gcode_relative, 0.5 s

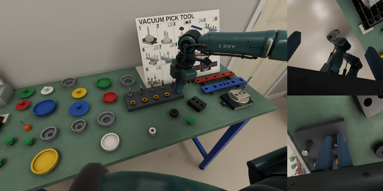R 482 -302 44, 0 1 -100, -100 0 0, 9. L 252 479 217, 1 1 -100, 70 -71 0, 110. Base. Head -18 45. Camera 107 -25 449, 67 -22 -71, -31 -95 0

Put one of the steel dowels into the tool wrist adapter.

T1 G91 G1 X-1.2 Y-3.3 Z37.0 A0.0 B0.0 C0.0 S0.3
